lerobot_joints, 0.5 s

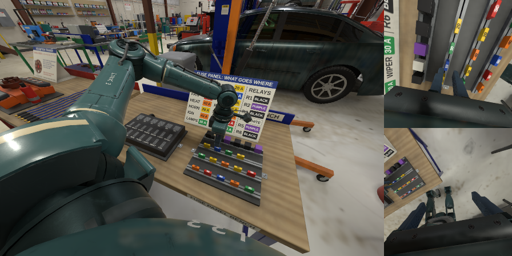R joints 153 35 -120 87 -42 105 -135, 393 -200 439, 0 0 -100, 0 -100 0, 110. L joints 112 48 -125 106 100 -70 -19, 449 241 89, 0 0 -100, -94 -35 0, 22. Torso joints 350. Base. Head 43 40. Camera 92 58 488, 56 52 -64, 68 -73 0
{"right_j1.pos": 153.0, "right_j2.pos": 34.7, "right_j3.pos": -120.0, "right_j4.pos": 86.6, "right_j5.pos": -42.0, "right_j6.pos": 104.8, "right_j7.pos": -135.5, "right_grip.pos": 100, "left_j1.pos": 112.5, "left_j2.pos": 48.1, "left_j3.pos": -124.7, "left_j4.pos": 105.6, "left_j5.pos": 100.3, "left_j6.pos": -69.6, "left_j7.pos": -18.6, "left_grip.pos": 20, "t1.pos": 350.1, "forward.pos": 0.0, "left.pos": 0.0, "turn_left.pos": 0.0, "pan.pos": 43.0, "tilt.pos": 40.0}

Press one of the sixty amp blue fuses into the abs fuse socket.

{"right_j1.pos": 153.0, "right_j2.pos": 34.7, "right_j3.pos": -120.0, "right_j4.pos": 86.6, "right_j5.pos": -41.9, "right_j6.pos": 104.8, "right_j7.pos": -135.5, "right_grip.pos": 100, "left_j1.pos": 109.9, "left_j2.pos": 47.5, "left_j3.pos": -125.1, "left_j4.pos": 105.1, "left_j5.pos": 98.2, "left_j6.pos": -67.7, "left_j7.pos": -20.2, "left_grip.pos": 20, "t1.pos": 350.1, "forward.pos": -0.2, "left.pos": -0.1, "turn_left.pos": 0.0, "pan.pos": 42.9, "tilt.pos": 39.9}
